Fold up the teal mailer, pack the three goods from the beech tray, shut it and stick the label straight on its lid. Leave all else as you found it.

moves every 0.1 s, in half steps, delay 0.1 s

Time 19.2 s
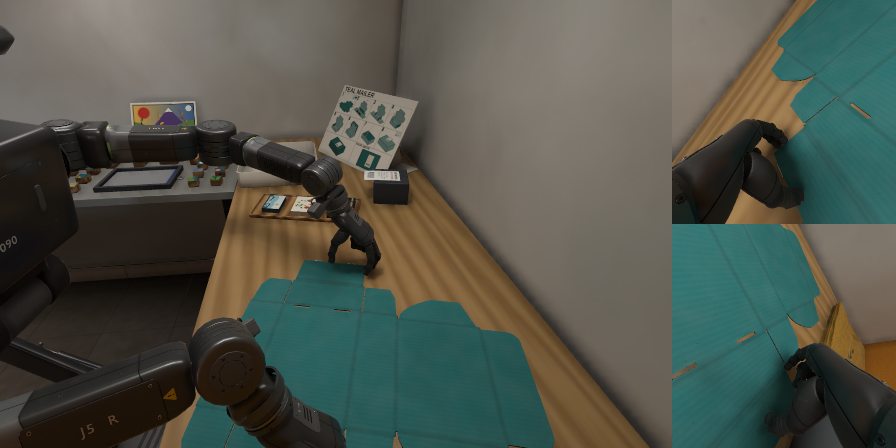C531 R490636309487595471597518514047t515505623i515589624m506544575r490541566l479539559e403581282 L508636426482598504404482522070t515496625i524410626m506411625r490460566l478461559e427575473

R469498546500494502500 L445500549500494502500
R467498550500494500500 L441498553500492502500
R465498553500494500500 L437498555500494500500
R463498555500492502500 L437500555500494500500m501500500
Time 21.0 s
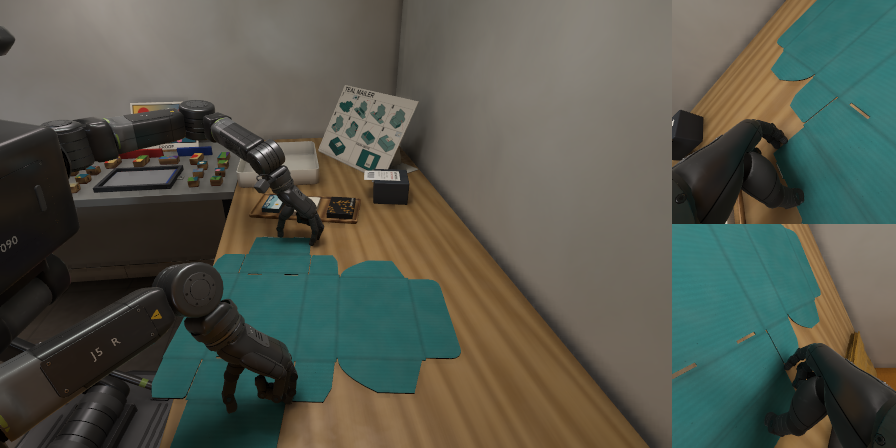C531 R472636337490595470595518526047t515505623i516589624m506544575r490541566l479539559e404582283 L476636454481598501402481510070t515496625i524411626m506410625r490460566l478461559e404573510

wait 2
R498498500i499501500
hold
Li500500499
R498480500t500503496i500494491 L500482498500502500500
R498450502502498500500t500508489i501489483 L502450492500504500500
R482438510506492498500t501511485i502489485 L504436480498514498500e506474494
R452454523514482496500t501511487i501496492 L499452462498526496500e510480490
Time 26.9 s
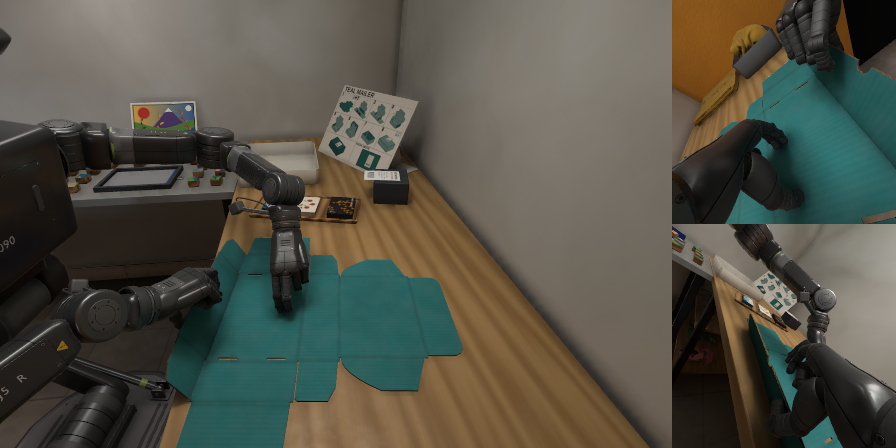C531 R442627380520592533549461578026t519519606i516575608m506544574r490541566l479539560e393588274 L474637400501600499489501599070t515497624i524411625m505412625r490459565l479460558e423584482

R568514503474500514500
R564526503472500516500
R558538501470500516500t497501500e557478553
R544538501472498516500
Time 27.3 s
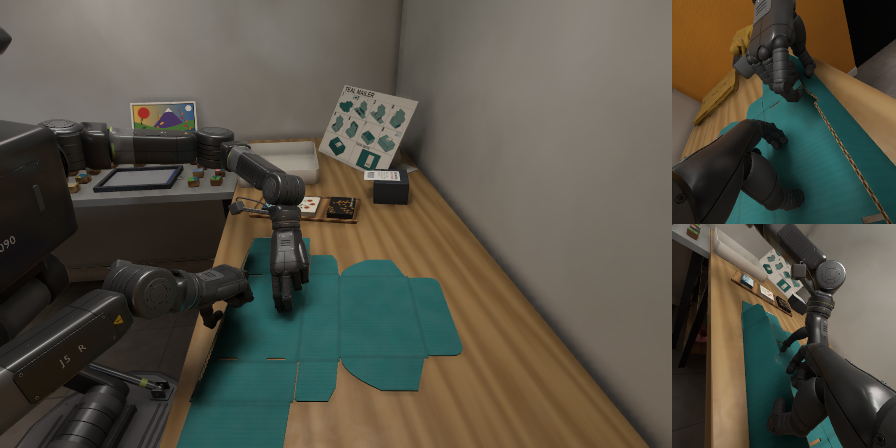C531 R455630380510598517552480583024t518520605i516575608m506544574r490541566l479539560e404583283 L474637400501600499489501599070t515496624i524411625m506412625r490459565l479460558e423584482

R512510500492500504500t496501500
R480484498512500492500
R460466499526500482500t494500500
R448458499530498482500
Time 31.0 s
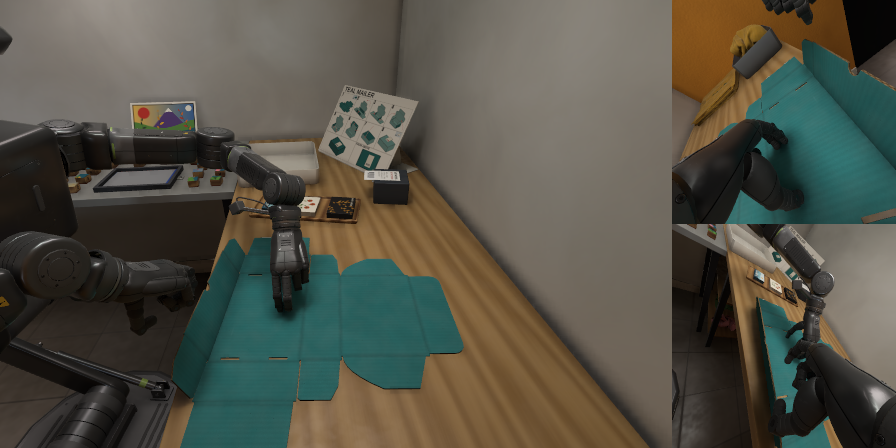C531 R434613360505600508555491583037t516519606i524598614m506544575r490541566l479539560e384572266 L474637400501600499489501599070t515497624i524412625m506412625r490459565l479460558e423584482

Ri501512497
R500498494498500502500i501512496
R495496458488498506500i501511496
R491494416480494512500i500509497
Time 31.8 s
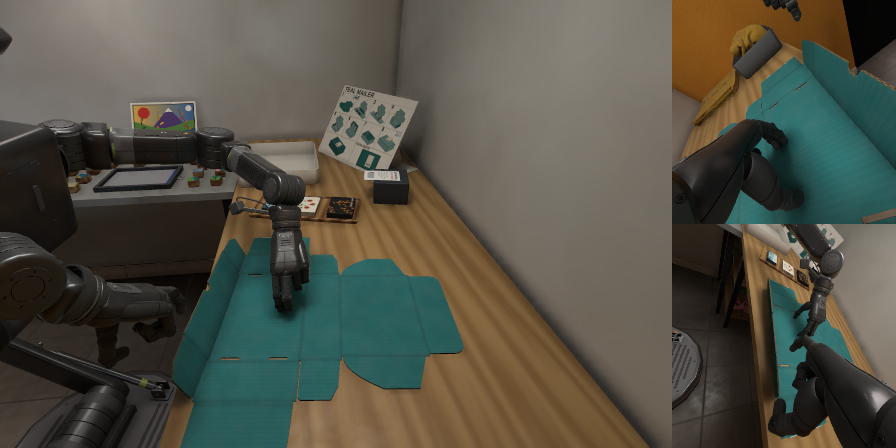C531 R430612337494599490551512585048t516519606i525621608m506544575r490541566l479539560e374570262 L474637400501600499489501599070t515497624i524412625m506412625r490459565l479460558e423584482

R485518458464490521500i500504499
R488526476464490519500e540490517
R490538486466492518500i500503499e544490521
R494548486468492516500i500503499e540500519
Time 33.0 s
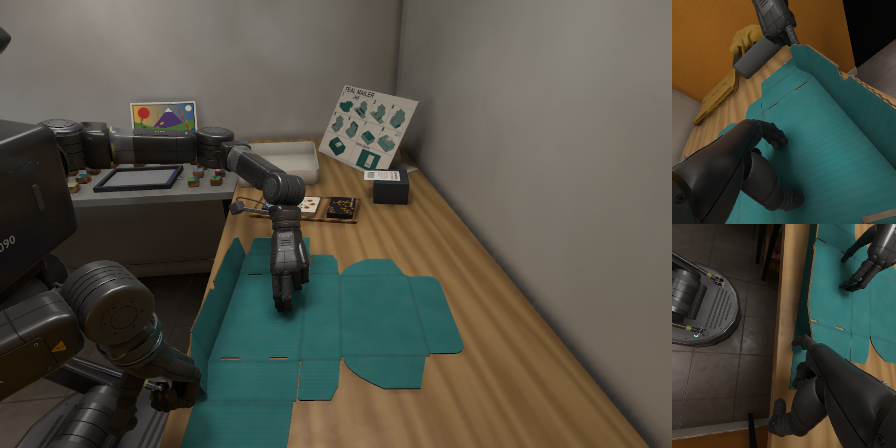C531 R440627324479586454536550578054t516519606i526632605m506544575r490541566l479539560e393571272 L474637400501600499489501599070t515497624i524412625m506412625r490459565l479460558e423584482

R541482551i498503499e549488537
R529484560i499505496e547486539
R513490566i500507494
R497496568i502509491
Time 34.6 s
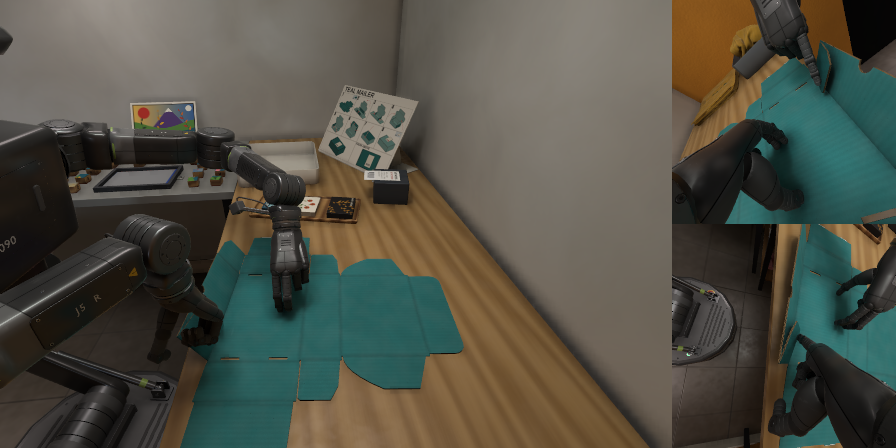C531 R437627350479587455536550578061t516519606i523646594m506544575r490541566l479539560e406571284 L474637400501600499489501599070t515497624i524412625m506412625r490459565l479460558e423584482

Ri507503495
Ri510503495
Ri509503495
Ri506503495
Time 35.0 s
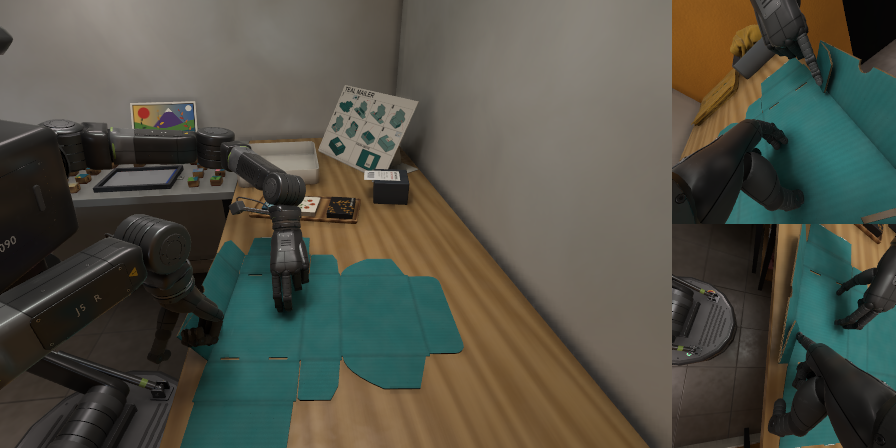C531 R438627350479586454536550578061t516519606i531647592m506544575r490541566l479539560e406571284 L474637400501600499489501599070t515497624i524412625m506412625r490459565l479460558e423584482

R500498500i498497504
R520490484500500500500i485468529
R543480463i482446536
R551474443i487448527e486484484
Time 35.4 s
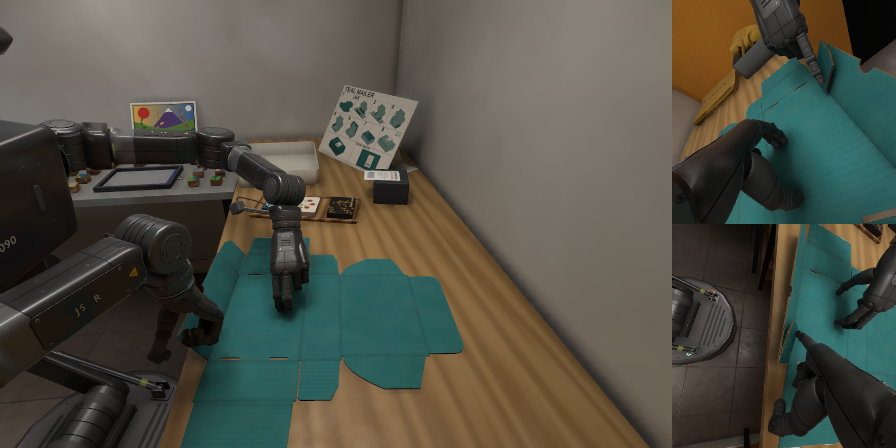C531 R440626348479587455537550578054t516519606i523633608m506544575r490541566l479539560e405571283 L474637400501600499489501599070t515497624i524412625m506412625r490459565l479460558e423584482

R541474431i495464503
R535468423506498498500i499482492
R537462419512492494500i501488484
R555468437520488488500i501490487
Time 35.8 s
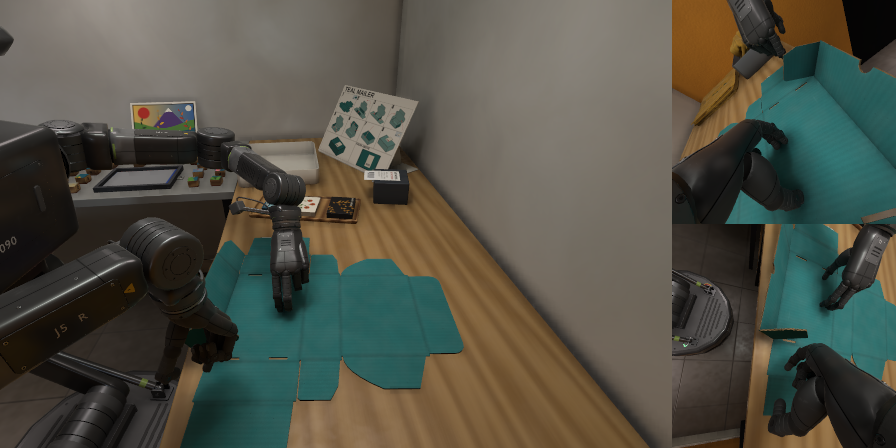C531 R449620334480588457536548580029t516519606i515584618m506544575r490541566l479539560e399569277 L474637400501600499489501599070t515497624i524412625m506412625r490459565l479460558e423584483

R576484467524484484500t500503499i500498502m500500499r500500499l500500499
R592506503526482480500t500499500i499503503m500500499r500499500e512516512
R600520525526482476500t500499500i501498497m500500499
R603530537526482476500t500499501i501498493m500500501
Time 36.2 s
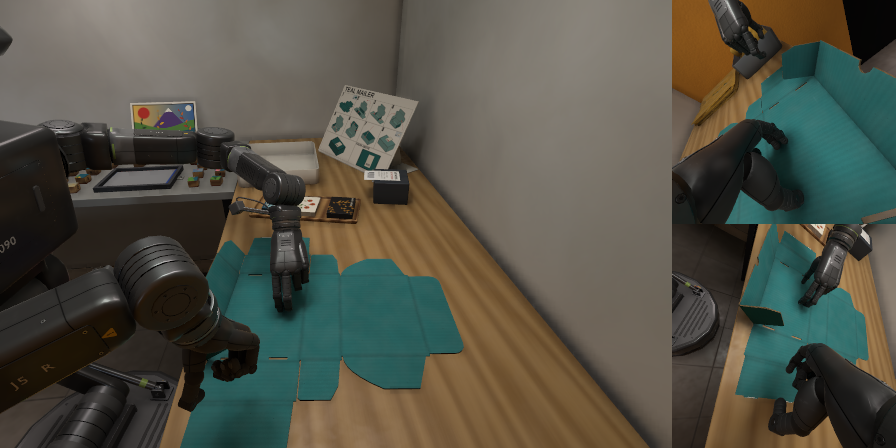C531 R465619329495596471531529590027t516520606i515580614m506544574r490540566l478539559e401572278 L474637400501600499489501599070t515497624i524412625m506412625r490459565l479460558e423584482

R601534539526482476500i501498495m500500501
R595542539528484476500i500501500r500501500
R583550537530488480500t501507498i501493498m500500498r500501498l501500499
R567564537532494484500t500500499i500499500m500500499r500501500l501500500
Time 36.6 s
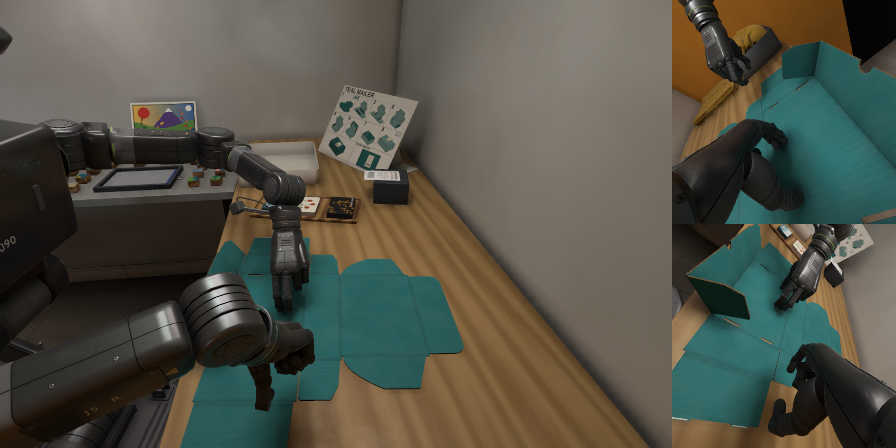C531 R485626337512599490524507597026t516520607i516577608m506544574r490540566l478539559e408581287 L474637400501600499489501599070t515497624i524412625m506412625r490459565l479460558e423584482

R551572535534498488500t500501500i500497499e515560536
R530554526524500492500t500496501i500501501m500500501r500500501
R512524512
Rt500498500
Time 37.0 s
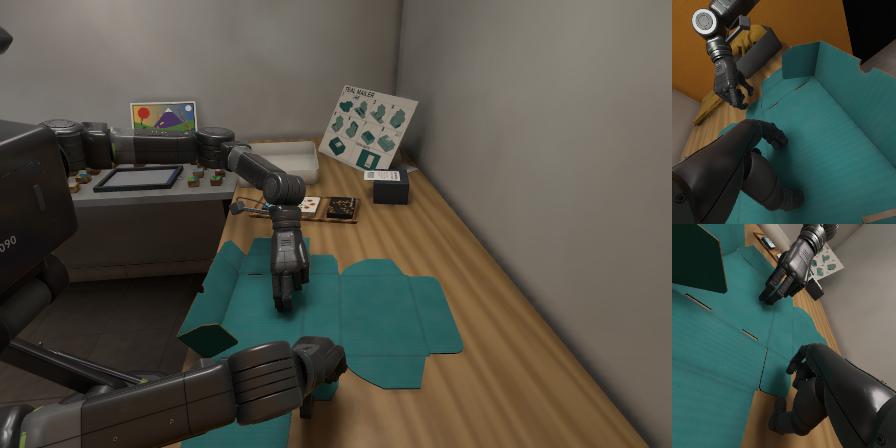C531 R495638343519598509522487597023t517520606i517574608m506544574r490541566l479540559e410590292 L474637400501600499489501599070t515497624i524412625m506412625r490459565l479460558e423584482

hold
hold
hold
R500514506502500500500
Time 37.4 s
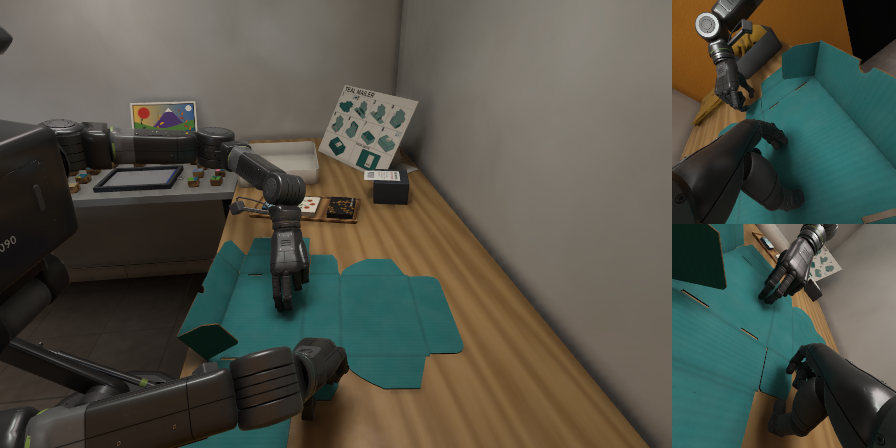C531 R494638343520598509522487597025t517519606i517574608m506544574r490540566l479539559e410590292 L474637400501600499489501599070t515497624i524412625m506412625r490459565l479460558e423584482

R498526512
R498522518
R498506522502498498500
R498492518512498496500
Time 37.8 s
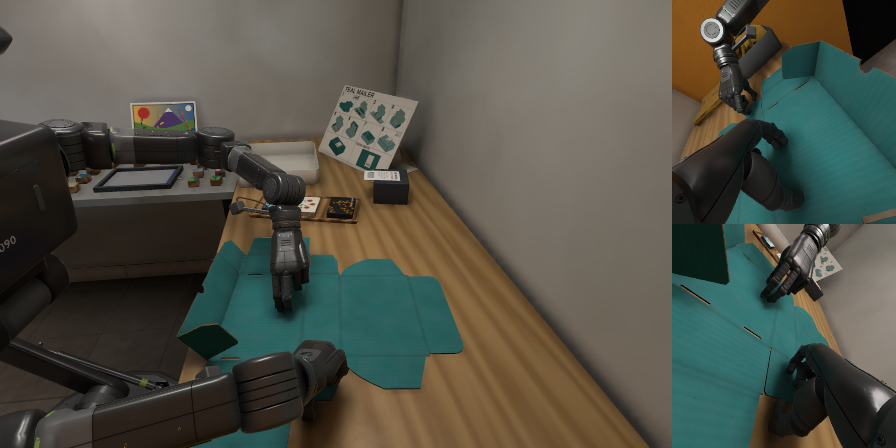C531 R494641346520597510522486597025t516519606i517574608m506544574r490540566l479539559e410592293 L474637400501600499489501599070t515497624i524412625m506412625r490459565l479460558e423584482

R498480512522496494500
R498466512530494494500
R496454516532494494500t501503499
R496452522528494494500t501504499
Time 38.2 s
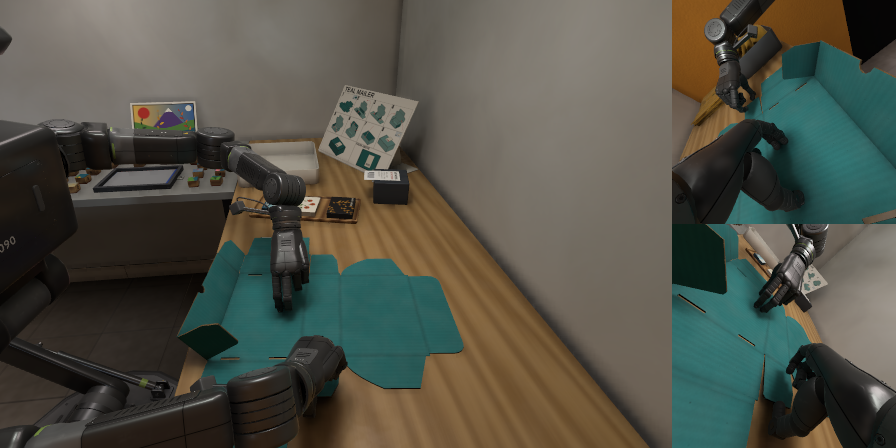C531 R494636347524593527518469593027t516517607i517574608m506544574r490540566l479539559e408595292 L474637400501600499489501599070t515498624i524413625m506413625r490459565l479460558e423584483

R496454528522496496500
R497458538514496496500t503505499
R497468536t503505499
R498494504496500502500t504505499e504486496
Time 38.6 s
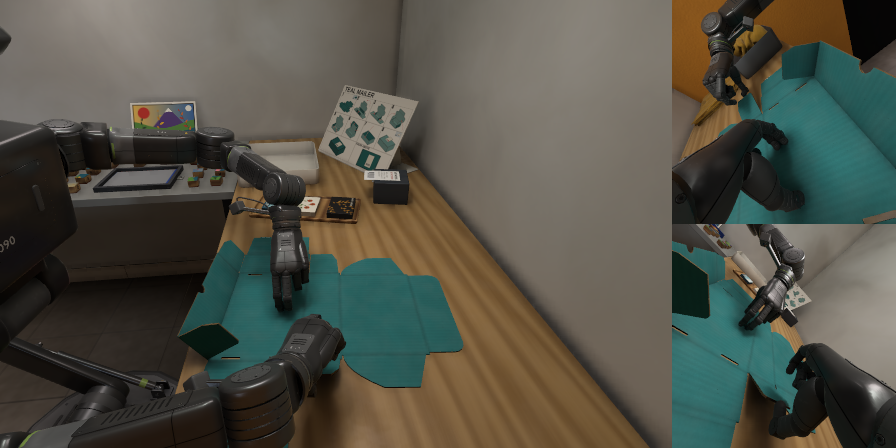C531 R494627351526589536515459590026t515518606i517574608m506544574r490540566l479539559e408595291 L474637400501600499489501599070t515498624i524413625m506413625r490459565l479460558e423584483

R500520470486502506500t504504499
R501540462480504506500
R502544476482504504500t499499500
R500548492482504504500t498498501
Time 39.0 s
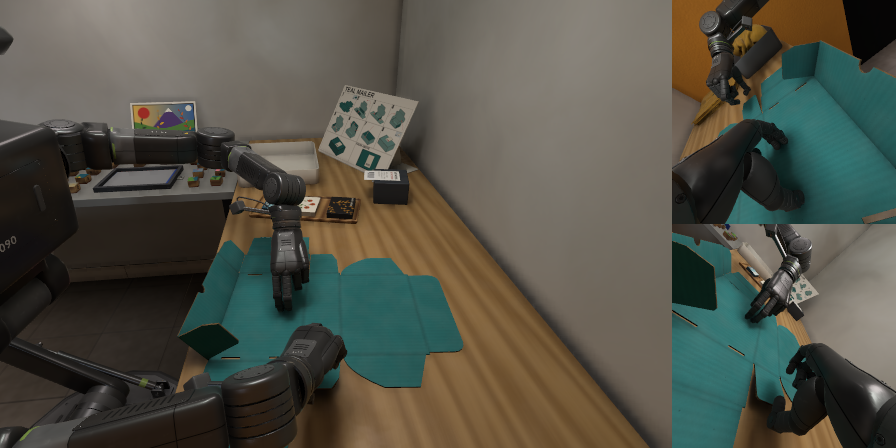C531 R494633346523594526517470594022t519522605i517574608m506544574r490540566l479539559e408593291 L474637400501600499489501599070t515497624i524412625m506413625r490459565l479460558e423584483

R500546496484504504500t498497501
R500528500490502502500
hold
R500500500
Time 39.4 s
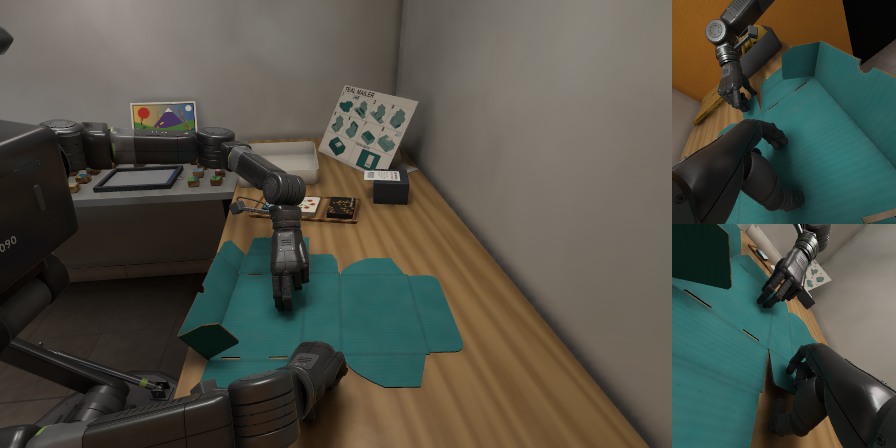C531 R494640345522596519520477595025t517519606i517574608m506544574r490540566l479539559e409594292 L474637400501600499489501599070t515498624i524412625m506413625r490459565l479460558e423584483

hold
hold
hold
R500500516
R500500532502498498500
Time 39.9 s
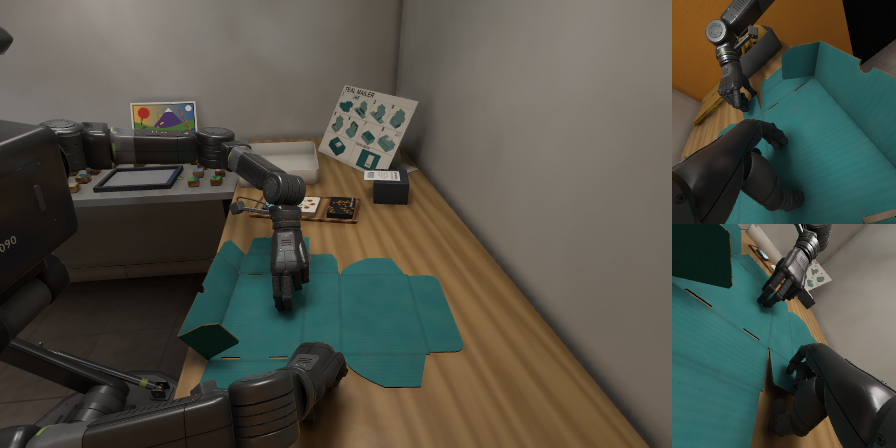C531 R494640344522596519520477595025t517519606i517574608m506544574r490540566l479539559e409594292 L474637400501600499489501599070t515498624i524412625m506413625r490459565l479460558e423584483

R499500542
R499496538506498498500
R498478532514498498500
R498458522522496496500e498502498
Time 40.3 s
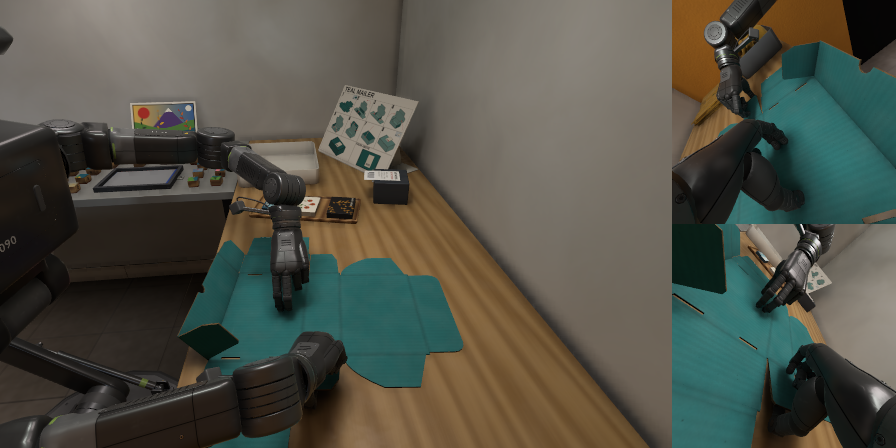C531 R494640352523595522518474595025t517519606i517574608m506544574r490540566l479539559e409596294 L474637400501600499489501599070t515498624i524412625m506413625r490459565l479460558e423584483

R498448522524496494500
R498450530518496496500
R499458542
R499466552500500500500
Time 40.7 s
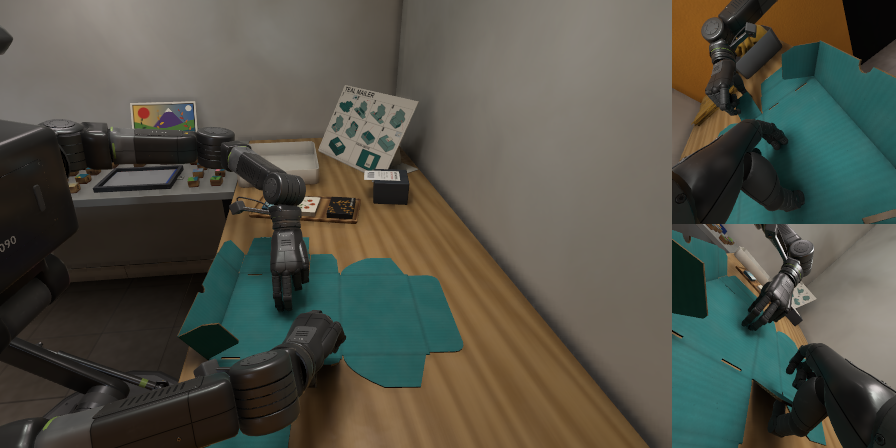C531 R494630358525590535514460591025t517519607i517574608m506544574r490540566l479539559e410595294 L474637400501600499489501599070t515498624i524412625m506413625r490459565l479460558e423584483

R499480556492502500500
R501492560486502502500t499501500
R501502562482504504500e526472530
R501514562478504506500t500501499e529470536
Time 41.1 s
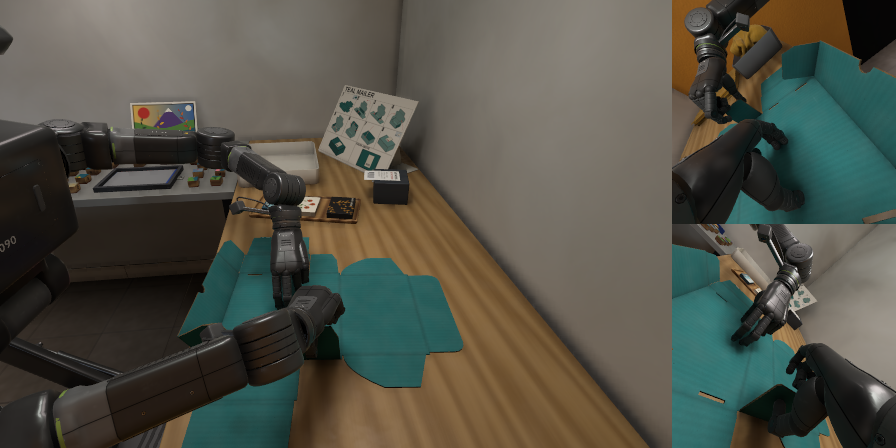C531 R494627369524592530516466593025t516519607i517574608m506544574r490540566l479539559e414592299 L474637400501600499489501599070t515498624i524412625m506413625r490459565l479460558e423584483

R501528556476504506500t500501499e527476540
R501540548476504506500t501501499
R501546540478506504500
R500546532480504504500
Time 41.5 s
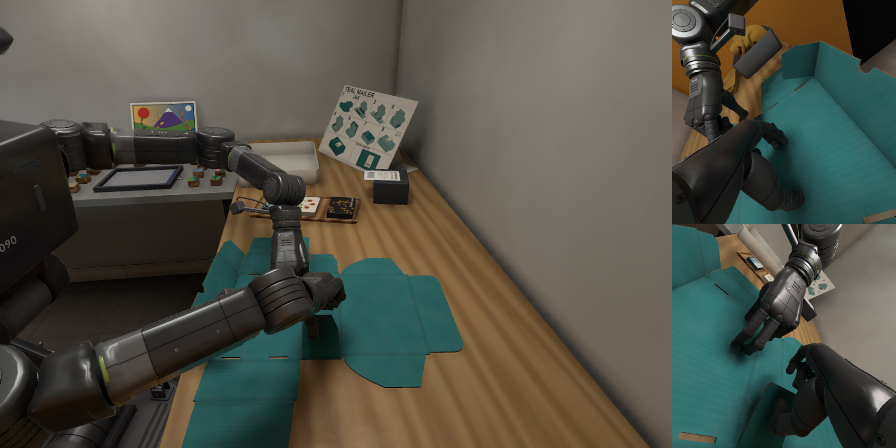C531 R494633379520597514520482596024t516520606i517574608m506544574r490540566l479539559e419588307 L474637400501600499489501599070t515498624i524412625m506413625r490459565l479460558e423584483

R500530520486502502500t501500500
hold
hold
hold
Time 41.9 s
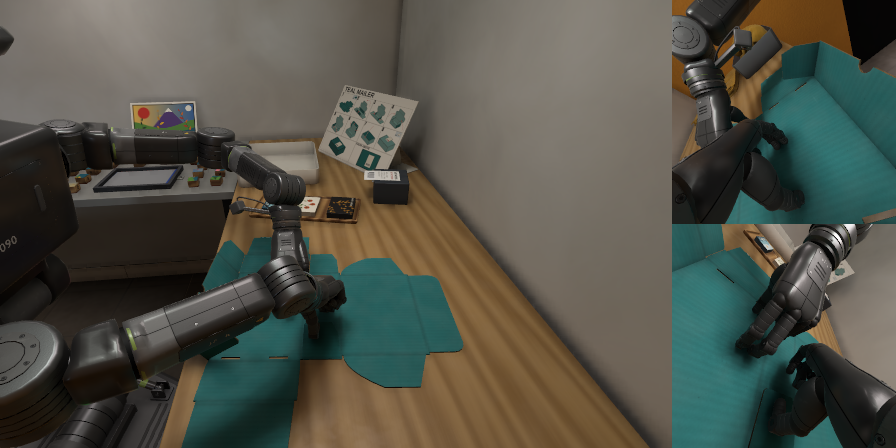C531 R494639382519598505521491597024t517520606i517574608m506544574r490540566l479539559e420588311 L474637400501600499489501599070t515498624i524412625m506413625r490459565l479460558e423584483

Rt501499501
hold
R498500498
hold
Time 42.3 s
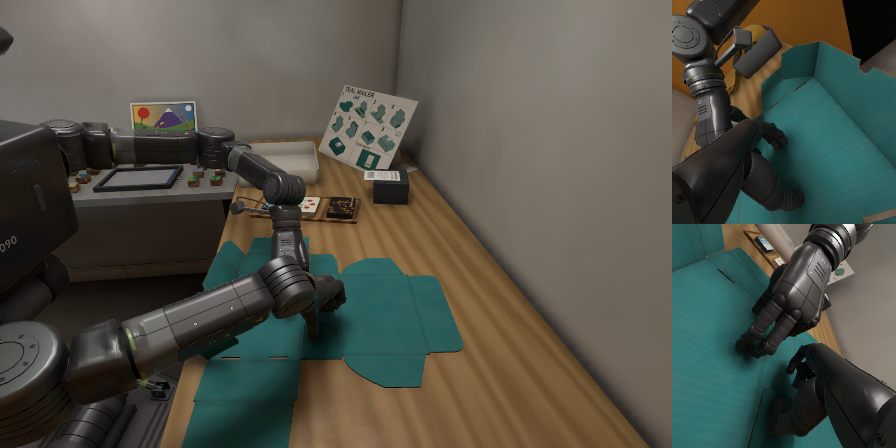C531 R494639382519598506521490597025t518519606i517574608m506544574r490540566l479539559e420588311 L474637400501600499489501599070t515498624i524412625m506413625r490459565l479460558e423584483

Rt499500500
hold
hold
R498470482514498498500
R497440464528496494500
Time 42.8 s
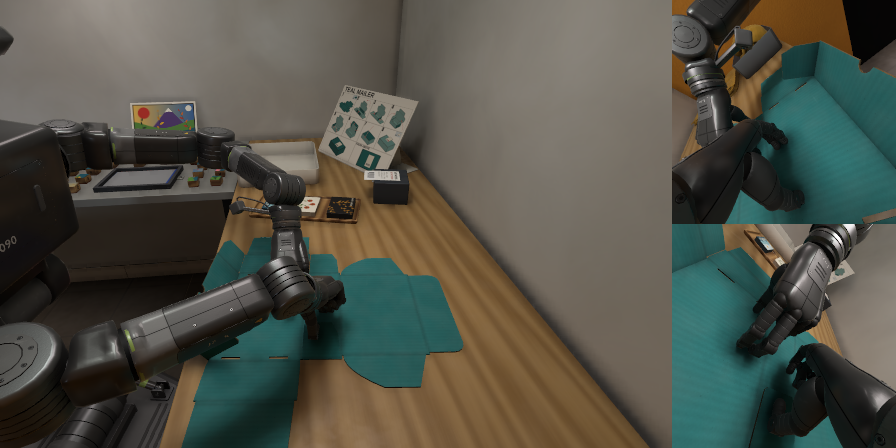C531 R494637381519598508521488597025t517519606i517574608m506544574r490540566l479539559e419588309 L474637400501600499489501599070t515497624i524412625m506413625r490459565l479460558e423584483

R499428442534494492500
R497438436534494492500t499500500e469514444
R499446432524496494500e473504452
R497450428514496498500e479492460
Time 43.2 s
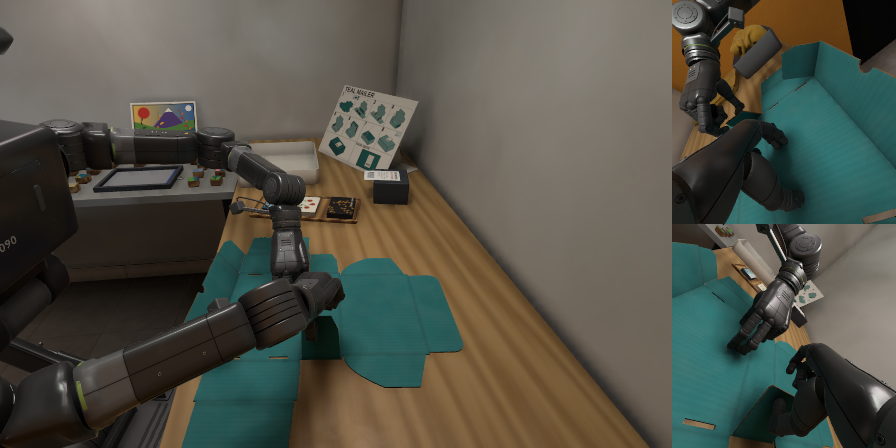C531 R494624369524592530516466593025t516519606i517574608m506544574r490540566l479539559e413590297 L474637400501600499489501599070t515498624i524412625m506413625r490459565l479460558e423584483

R491458420502492500500
R481468408492488502500
R467484404486484506500
R457494407484484510500
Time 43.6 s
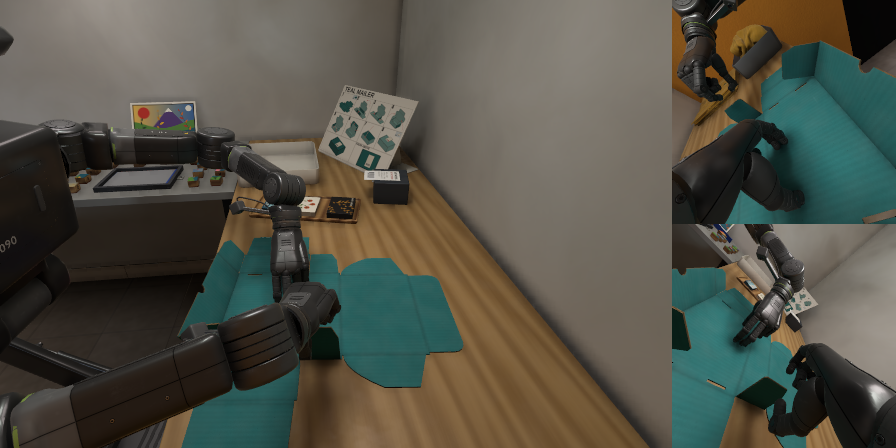C531 R490617352521593529510469594025t516519606i517574608m506544574r490540566l479539559e409587290 L474637400501600499489501599070t515498624i524412625m506413625r490459565l479460558e423584483

R447510415484486514500e473482462
R439520423484488516500e469484460
R435526425482488518500
R435528427482488516500
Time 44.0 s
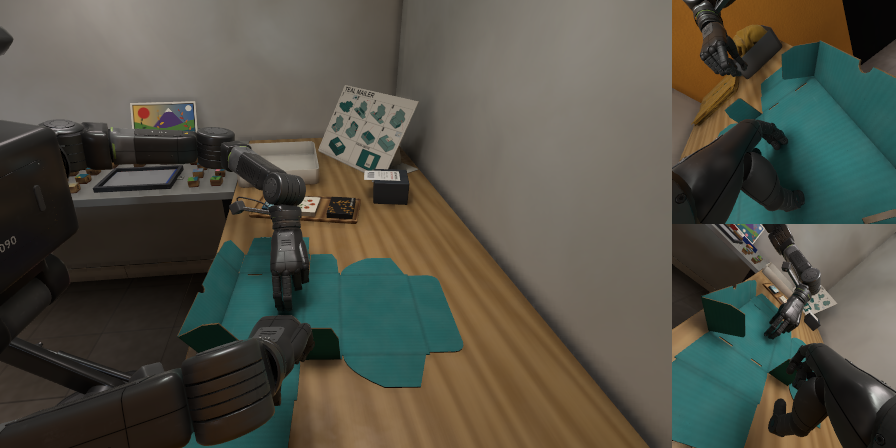C531 R478621335509598520503480598025t516519606i517574608m506544574r490540566l479539559e403584282 L474637400501600499489501599070t515498624i524412625m506413625r490459565l479460558e423584483

R441540437486490514500
R447556453490492512500
R460570473
R470572488500498504500
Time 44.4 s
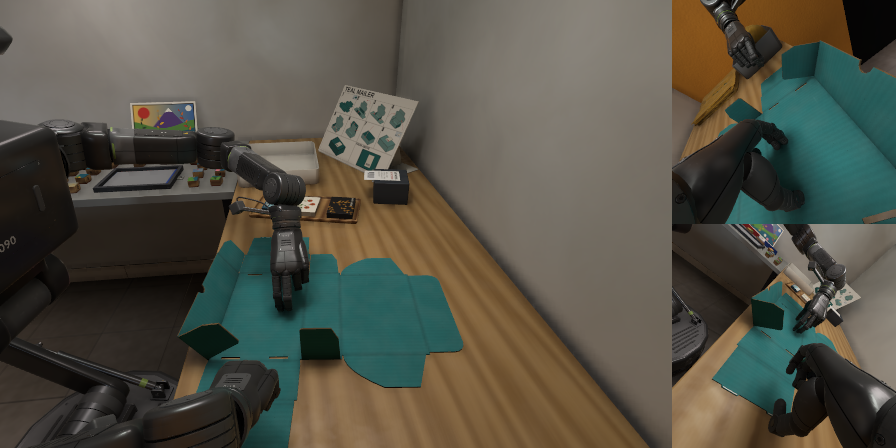C531 R467631324501599513499487599025t516519606i517574608m506544574r490540566l479539559e397587277 L474637400501600499489501599070t515498624i524412625m506413625r490459565l479460558e423584483

R482550498
R494518502
hold
hold
hold
